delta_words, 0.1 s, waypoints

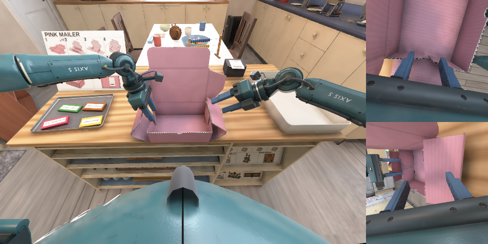R 139 338 387, -75 62 21, 66 73 19, 73. L -123 385 394, 27 96 -1, 0 -1 -100, 49. Base. Head 0 48. Camera 1273, 0 74 67, 100 0 0

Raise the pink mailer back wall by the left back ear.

R right 7 down 51 away 14 tipnear 4 cw 12 tipleft 7 L left 1 down 11 near 1 tipnear 1 tipleft 1 open 1 B500500500 E501499
